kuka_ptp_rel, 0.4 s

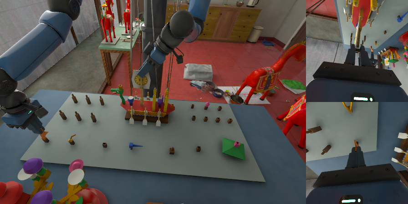R joints 18 38 33 -3 -71 73, 596 -392 103, 0 -5 -100, 100 0 0, 3. L joints -19 -4 115 33 -97 -63, 387 -17 260, 1 -58 -82, 100 0 1, 16. Torso joints 841. Base. Camera 869 53 560, -72 -3 -69, -7 100 4

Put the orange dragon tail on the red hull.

R: GRIP(0.0)
L: PTP_REL {A1 0.02, A2 -0.38, A3 -1.32, A4 -0.10, A5 1.41, A6 -0.95}
L: GRIP(9.3)
